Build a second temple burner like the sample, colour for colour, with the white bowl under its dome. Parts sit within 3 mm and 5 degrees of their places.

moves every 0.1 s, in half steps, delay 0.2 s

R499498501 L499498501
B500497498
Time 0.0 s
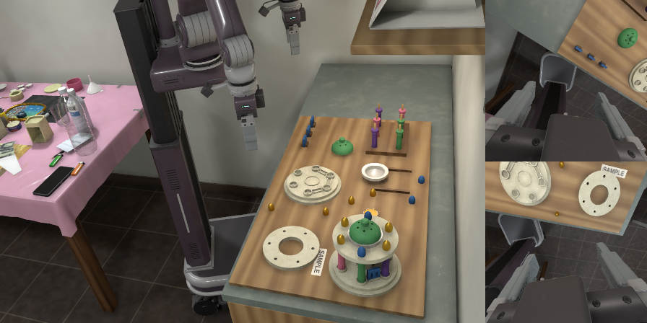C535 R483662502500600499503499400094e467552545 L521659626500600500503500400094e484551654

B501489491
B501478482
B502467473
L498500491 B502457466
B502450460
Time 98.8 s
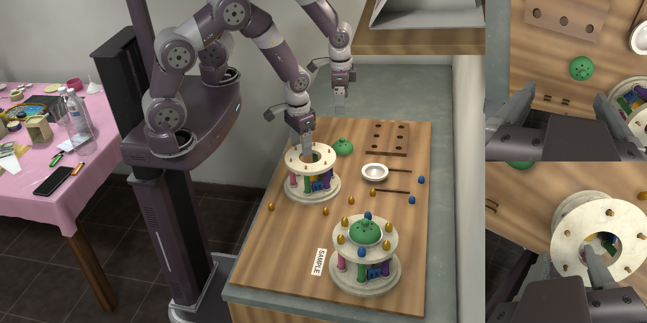C535 R517704543500600500540500409056e479589533 L553694583500600500473500404094e508587595

R571460450500494500500
R593488435500492500478
R603512429500488500500
R603528429500484500500
R598542430499480499500
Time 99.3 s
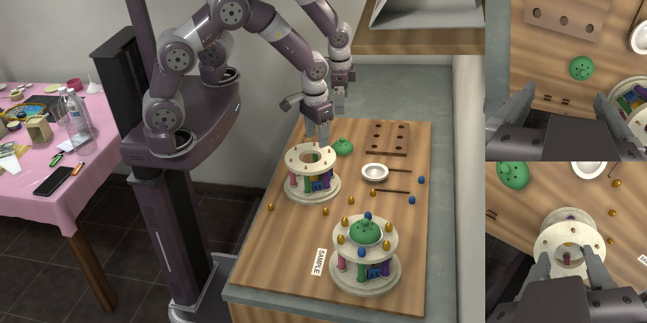C535 R531693533500600500545500411039e482588526 L553694583500600500473500404094e508587595

R590556435499478499500
R577574444500478497500
R560584456500480497500
R538582471499484496500
R519570485499488496500
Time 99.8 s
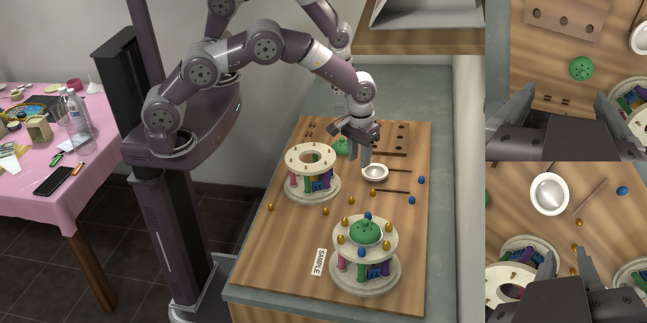C535 R556706516499600501560501420034e499609517 L553694583500600500473500404094e508586595

R507548496
R500528500499496499500
R499510501
R497504500
hold
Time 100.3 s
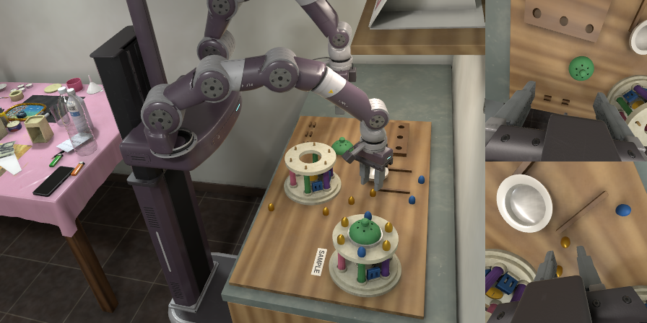C535 R562721512499600500567501426034e505625515 L553694583500600500473500404094e508586595

hold
R500512500
R500526500
R499534501
R497532500
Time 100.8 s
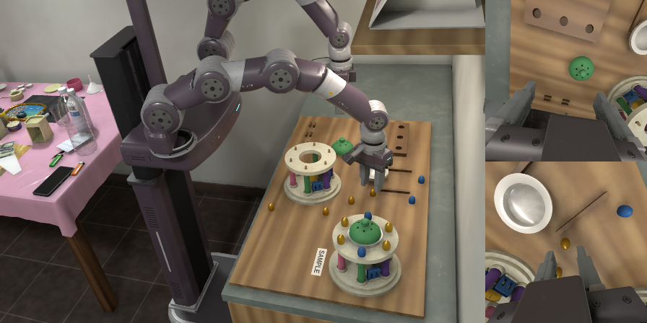C535 R562723512500600500567500426034e505626515 L553694583500600500473500404094e508586595

R497524500
R497514500501500499477
R497506500
hold
hold
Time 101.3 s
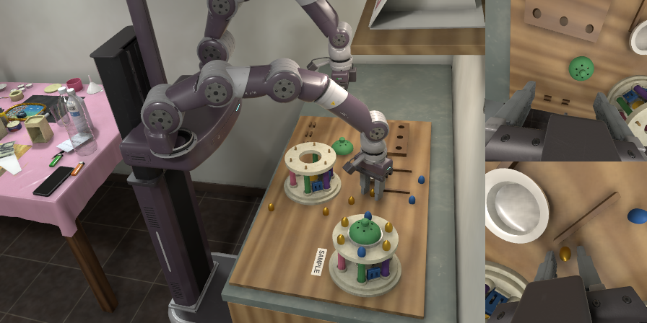C535 R562730512500600500567500426026e506632515 L553694583500600500473500404094e508586595

R497496500
R497486500500500500493
R497468500
R493440504
R485416511500498500500
R469402522500494500500
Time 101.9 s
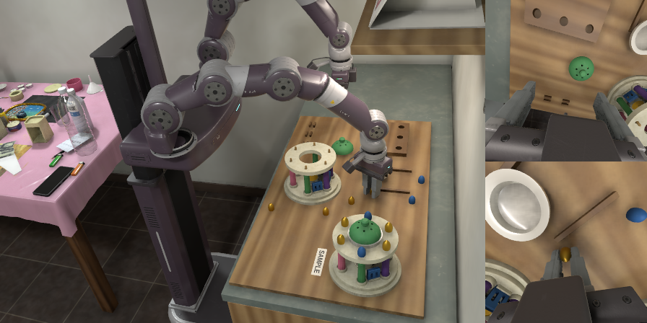C535 R562729512500600501567501426017e506630515 L553694583500600500473500404094e508586595

R452398533499492501500
R437406546500490503500
R426420556500486503500
R422438557500484503500
R425456554501486501500
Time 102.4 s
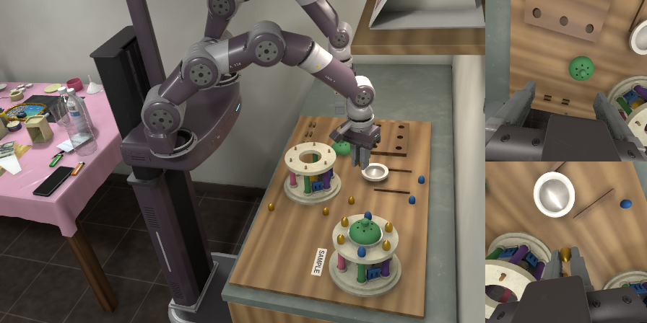C535 R553704519501600500571499430017e497606519 L553694583500600500473500404094e508586595

R437480543501488501500
R450500534500490503500
R472514520500494503500
R488518508
R496512501
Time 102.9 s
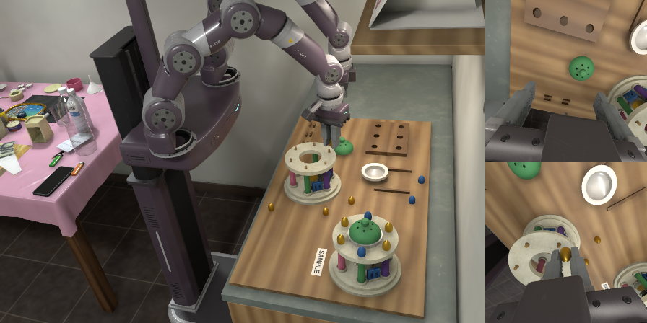C535 R536696532500600500579499439017e485592526 L553694583500600500473500404094e508587595

hold
hold
hold
hold
R497500500
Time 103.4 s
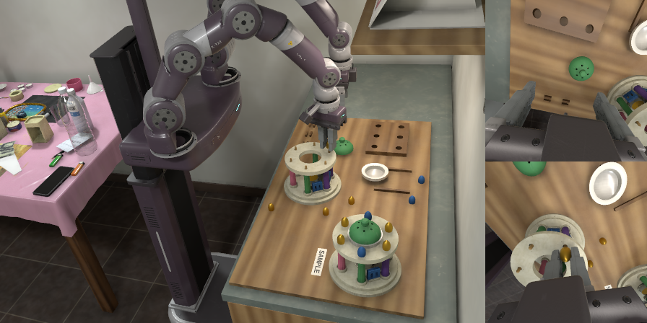C535 R535698533500600500580500439017e486593527 L553694583500600500473500404094e508586595

R497502500
R496504498
R496506498
R496510498
R499510499
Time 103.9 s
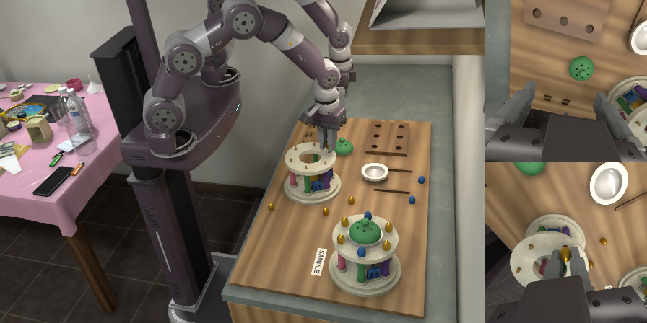C535 R535699533500600500580500439017e486593527 L553694583500600500473500404094e508586595

R499510499
R497510500
R497510500
hold
hold
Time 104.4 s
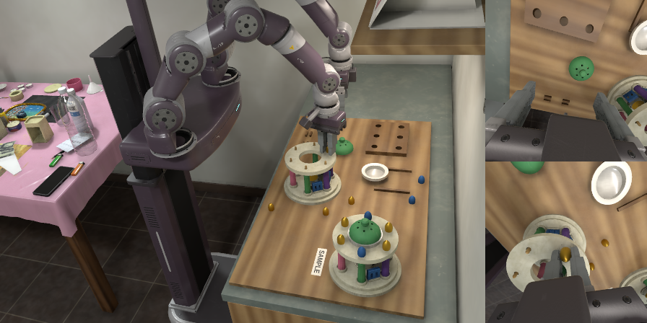C535 R535702533500600500580500439017e487595527 L553694583500600500473500404094e508586595

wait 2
R497500500501498499513
hold
R499498499500500500500
hold
R499490501
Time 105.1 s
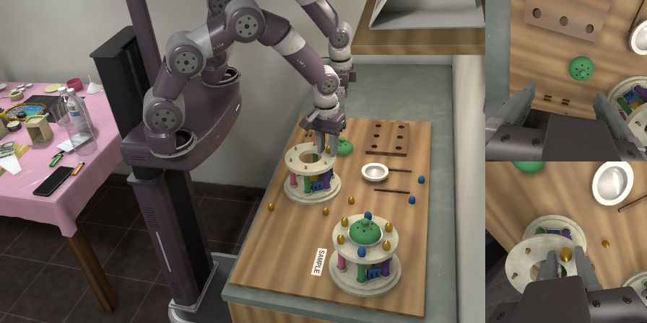C535 R535703533500600500580500440030e488595527 L553694583500600500473500404094e508586595

R499478501
R499462496
R501448489500502500500
R510454472500508500500
R524478443500518500500
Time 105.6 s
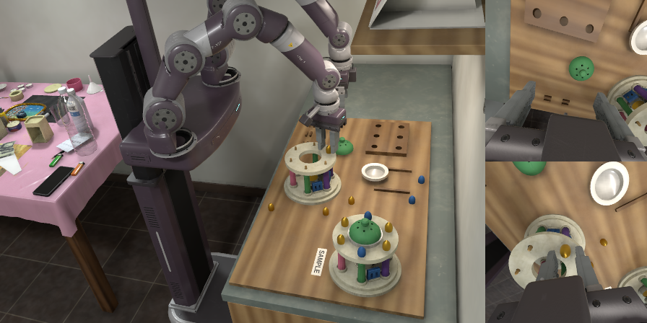C535 R535699532500600500580500440030e486593526 L553694583500600500473500404094e508586595

R535512420500522500504
R540542407500524500500
R537570416500522500500
R526592436499518499500
R513596464499510499500
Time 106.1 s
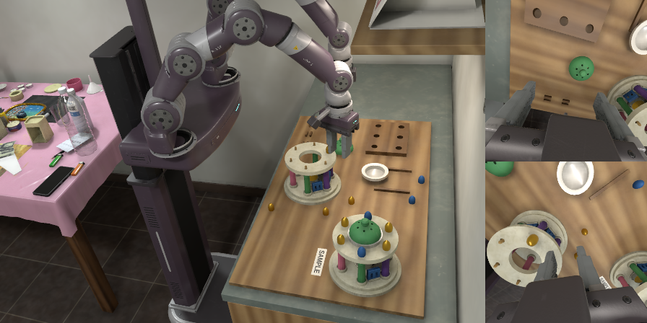C535 R542697517500600501570501429034e489595518 L553694583500600500473500404094e508587595

R504586483
R500564494499502499500
R499542499
R497524500
hold
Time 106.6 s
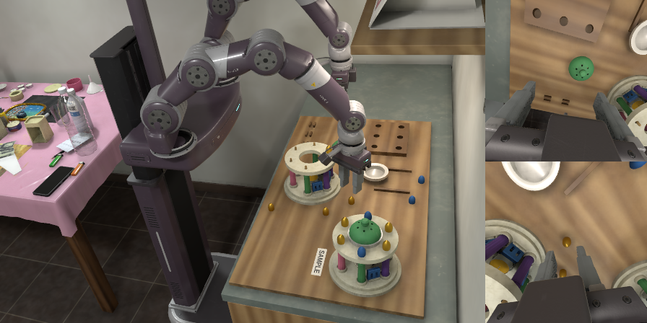C535 R547719508499600501563501423034e499612512 L553694583500600500473500404094e508586595

hold
hold
R500512500
R500526500
R499534499
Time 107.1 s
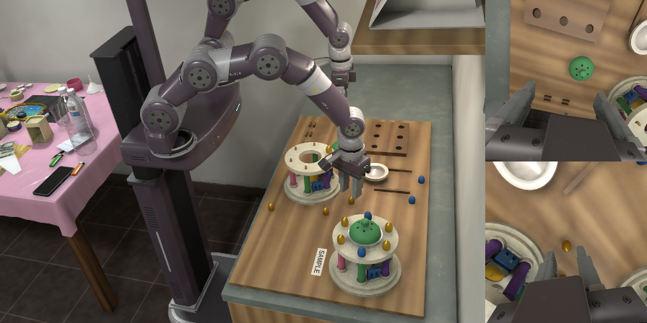C535 R546722507499600500563501423034e499614512 L553694583500600500473500404094e508586595

R497532500
R497524500
R499514501499500499477
R499506501
hold
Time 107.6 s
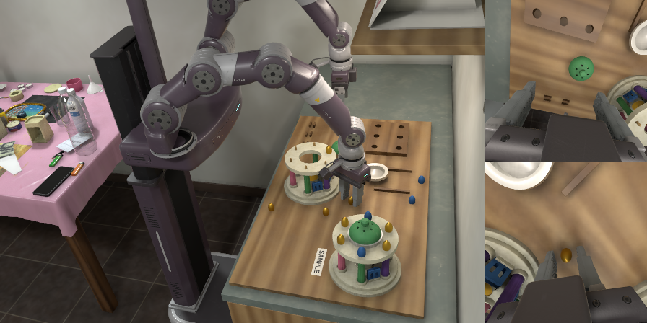C535 R547729507499600500563501423034e501620512 L553694583500600500473500404094e508586595

hold
R497496500
R497482500500500500494
R497462500
R494430503
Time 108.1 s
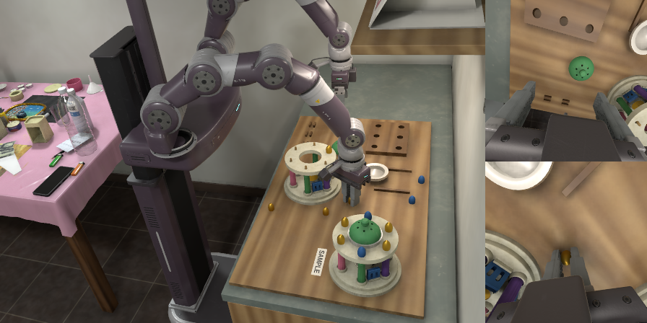C535 R547730508500600500563500423016e502620512 L553694583500600500473500404094e508586595

R490402507500498500500
R479382516501496501500
R466380525501494501500
R451396539501490501500
R441424545500488503500
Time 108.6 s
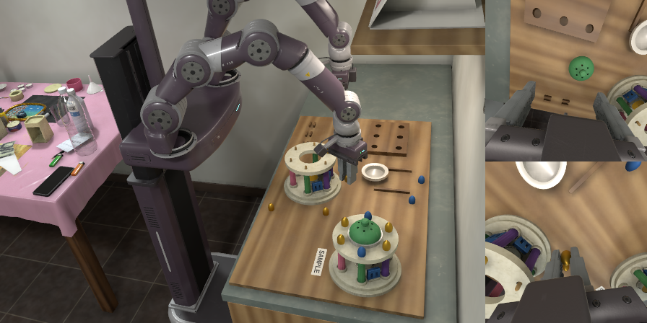C535 R544708510501600500565500424016e495605513 L553694583500600500473500404094e508586595

R445460544500488503500
R456492535501492501500
R474514518501494501500
R488520508
R494516503
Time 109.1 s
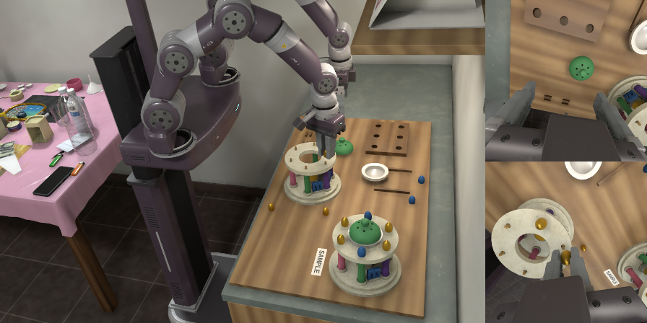C535 R532696520500600500571500430016e483589519 L553694583500600500473500404094e508587595

hold
hold
hold
hold
R499504499
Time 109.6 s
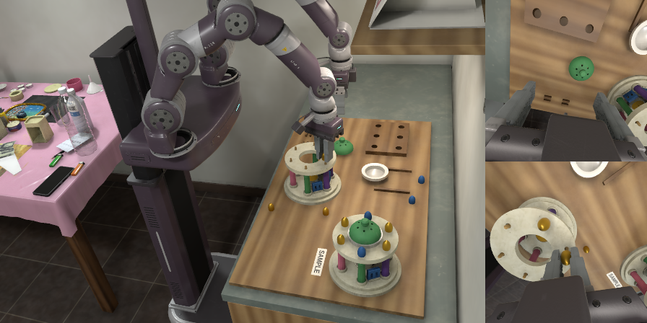C535 R531698520500600500572500430016e484590520 L553694583500600500473500404094e508586595

R499508499
R499508499
R499508499
R497508500
R497508500
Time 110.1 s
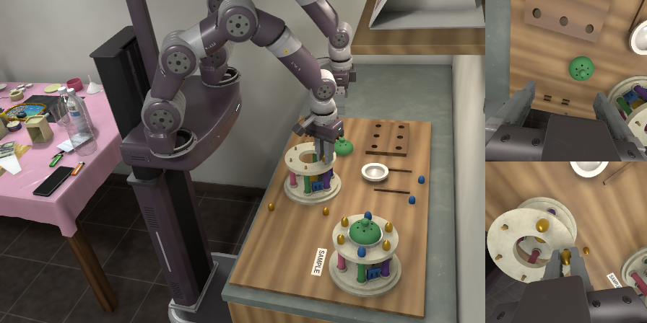C535 R531700520500600500572500430016e484591520 L553694583500600500473500404094e508586595

R497510500
R497508500
R499504501
hold
hold
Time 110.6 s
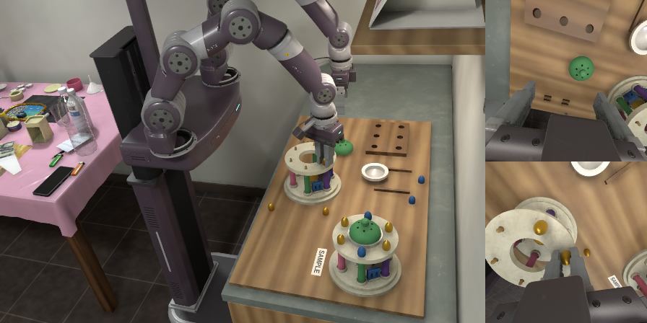C535 R531703520500600500572500430016e486593520 L553694583500600500473500404094e508586595

hold
R499500499500500500514
hold
R497498500
hold
R497490500
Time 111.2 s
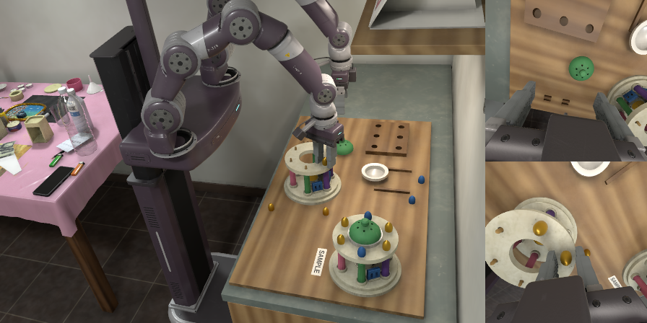C535 R531703520499600500572500430030e486593520 L553694583500600500473500404094e508586595

R497474500
R503458497500504497500
R512446495500508497500
R536458486500516494500
R571486477500528492500
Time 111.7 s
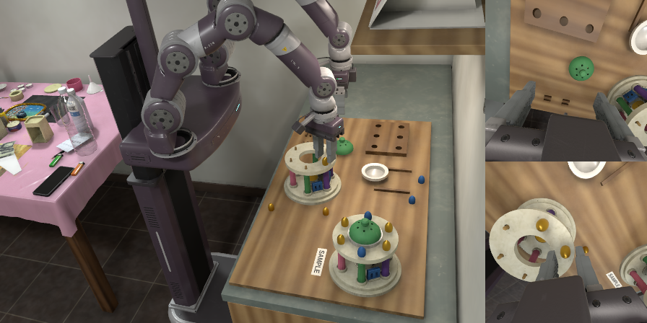C535 R532697520501600500570500429030e484590520 L553694583500600500473500404094e508586595

R599516467501542486504
R614540462504552480500
R618554461505556476500
R617560459506558473500
R611562462506556473500
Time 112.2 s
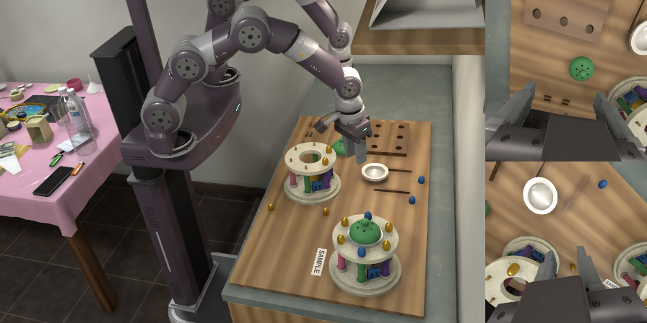C535 R555698513512599500542495409034e491597516 L553694583500600500473500404094e508587595

R610562463507554475500
R597560467508544479500
R579556472507532483500
R556544479504522486500
R532530487502512490500
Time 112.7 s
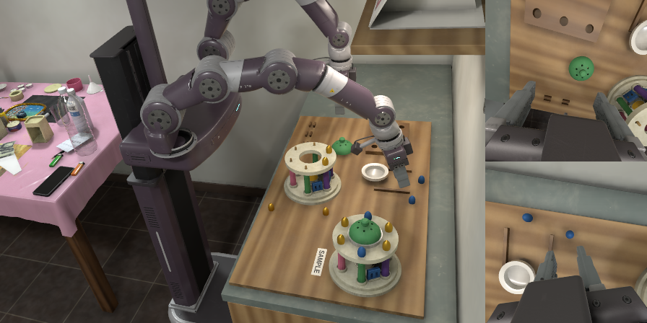C535 R581713504528596497500497400034e504624512 L553694583500600500473500404094e508586595

R513518496502506493500
hold
hold
R499498499
hold
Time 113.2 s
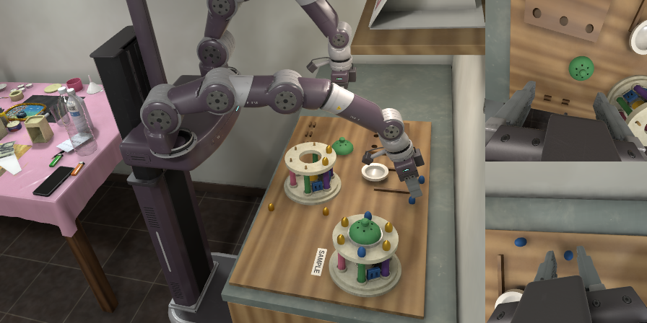C535 R589721501534594496488500401034e507637510 L553694583500600500473500404094e508586595

hold
R497514500500500500492
R496526498
R496534498
R499532499
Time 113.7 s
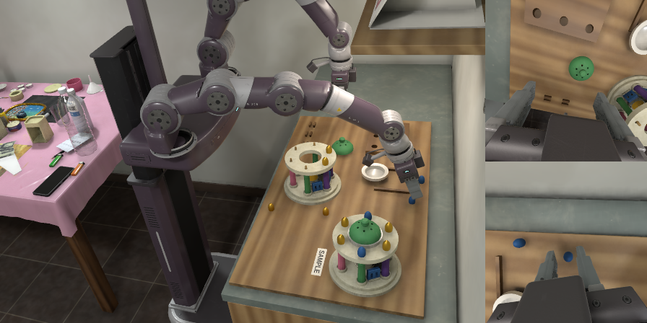C535 R589723501534594496488500401026e507638510 L553694583500600500473500404094e508586595

R497524500
R497512500500500500485
R496504501
hold
hold
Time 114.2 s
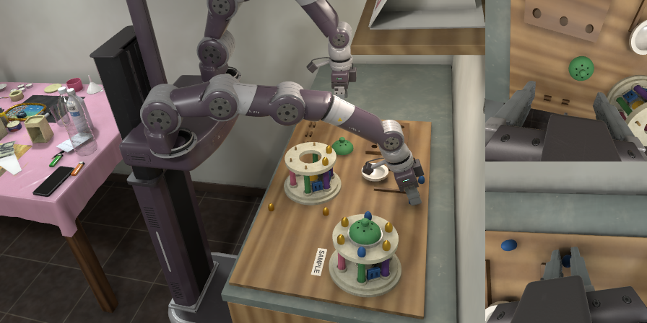C535 R590729500534594496488500401017e508645510 L553694583500600500473500404094e508586595

R496500501500500500493
R494488503
R490470504
R471442507
R444424513500498500500
R417416518
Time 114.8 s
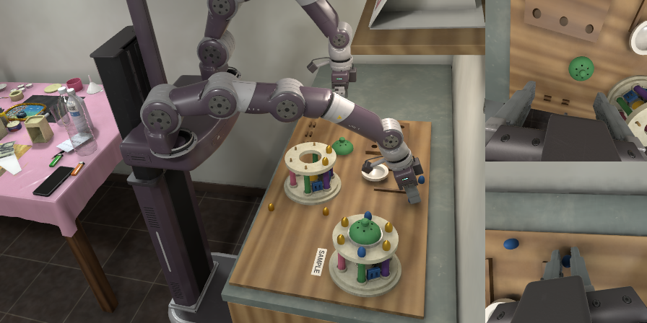C535 R589727501534594496488500401017e507641510 L553694583500600500473500404094e508586595

R400422523500498503500
R390428524500496503500
R390434524
R385436525501496504500
R382440528501496504500
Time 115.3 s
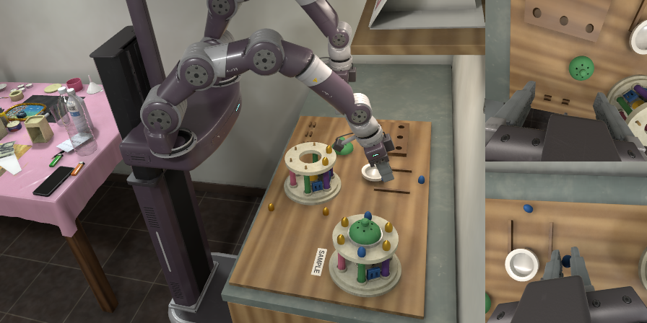C535 R571709505535594496490500401017e496608513 L553694583500600500473500404094e508586595

R382446528500494503500
R380452528500494503500e421426514 Le501504499
R382466528500494503500
R391482526501494501500
R413510520501496501500
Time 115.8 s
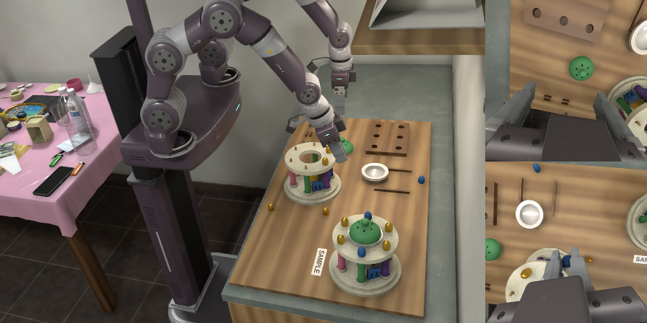C535 R542694512535594498494500400017e475585516 L553694583500600500473500404094e508587595

R438530515500496503500
R467536508
R487528504
R496514501
hold
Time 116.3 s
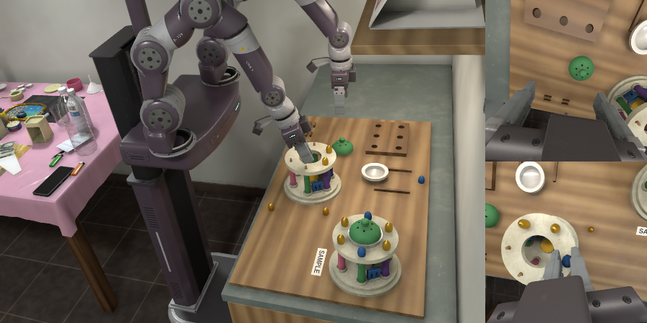C535 R520695517534594499498500400017e467581518 L553694583500600500473500404094e508587595

R496498501
hold
hold
R500500503e508498500
Re513498502
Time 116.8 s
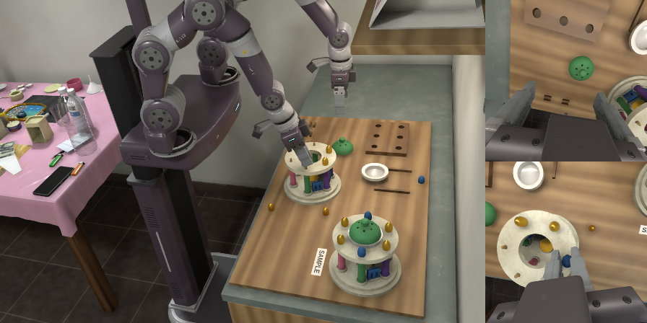C535 R519697517534594499498500400017e468582518 L553694583500600500473500404094e508587595

R500504503
R499508501
R497510500
R497510500
R497510500
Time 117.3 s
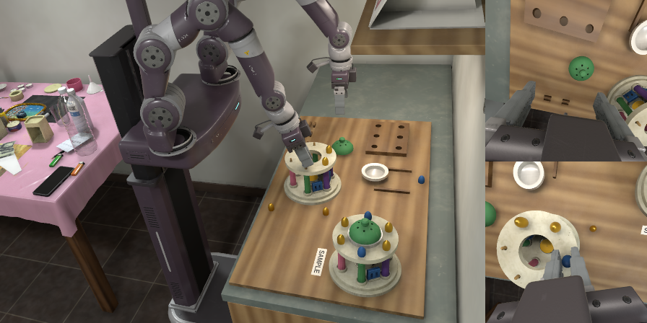C535 R519699518534594500499500400017e470582518 L553694583500600500473500404094e508586595

R499508501
R499504501
hold
R497500500
hold
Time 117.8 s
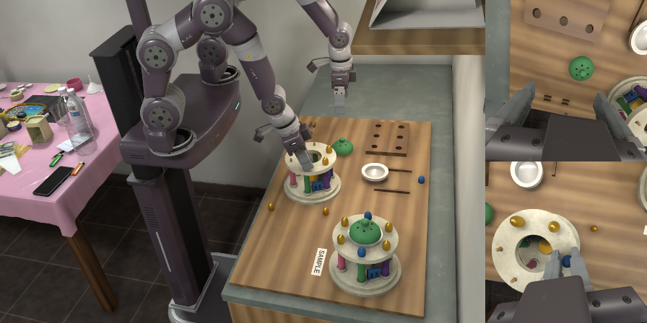C535 R519701518534594499498500400017e472584519 L553694583500600500473500404094e508586595

R497500500500500500513
hold
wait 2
R497496500
R497486500
R499472499
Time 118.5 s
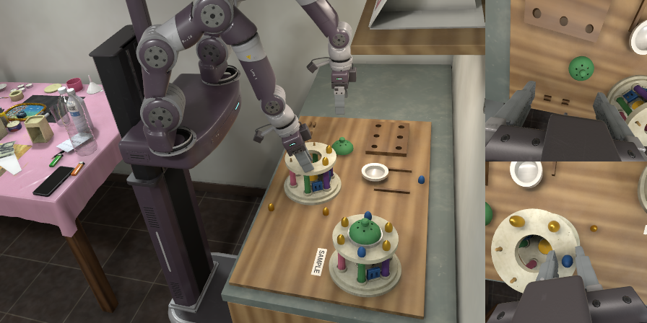C535 R519701518534594499498500400030e472584519 L553694583500600500473500404094e508586595

R502456496501500501500
R505448488500500506500
R516466464498504510500
R527496441498506515504
R532534431499504523500
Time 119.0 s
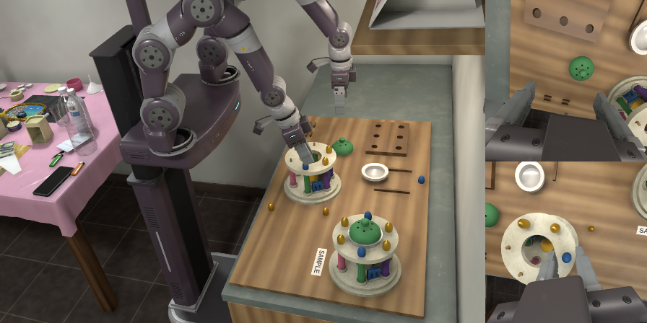C535 R520693517532595500499500400030e466579518 L553694583500600500473500404094e508586595

R529564434497498527500
R518590451499492528500
R506598471502488526500
R498590486502488520500
R495574494501490513500
